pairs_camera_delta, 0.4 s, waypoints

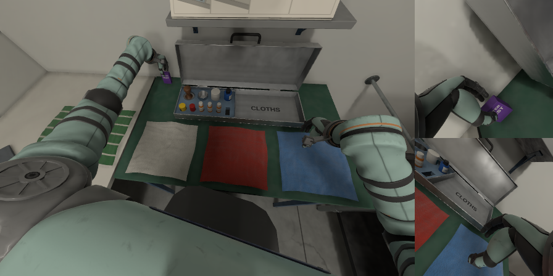R 323 -3 458, 4 47 88, 29 -85 44, 47, tips 12 10 104, 18 69 105, 3 69 105. L -225 -352 733, 5 45 89, -16 88 -44, 33, tips 13 -17 105, 18 -62 105, 4 -62 105. Base. Head 17 54. Camera 542, -4 -47 -88

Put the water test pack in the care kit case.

R: position x=+0 y=+0 z=+0 rotation rx=-0.1 ry=+0.0 rz=-0.1 grip=+1 thumb thumb_x=+0 thumb_y=+0 thumb_z=+0 index index_x=+0 index_y=+0 index_z=+0 middle middle_x=+0 middle_y=+0 middle_z=+0 | L: position x=+1 y=+4 z=+7 rotation rx=+0.1 ry=-0.1 rz=-0.1 grip=-1 thumb thumb_x=+0 thumb_y=+1 thumb_z=+0 index index_x=+0 index_y=-1 index_z=+0 middle middle_x=+0 middle_y=+0 middle_z=+0 | base forward=+0 left=+0 turn_left=+0.0 | head pan=-0.1 tilt=+0.0
